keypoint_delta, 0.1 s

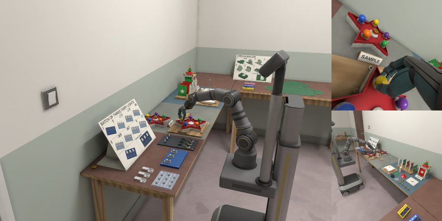R 116 792 1852, 0 100 1, -55 -1 84, 16, tips 15 24 104, 21 53 105, 6 52 105. Base. Camera 1640, 0 37 93, 100 1 0

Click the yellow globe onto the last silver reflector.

R499514500494499509510499485t502532486i497484494m498486493 B500500500
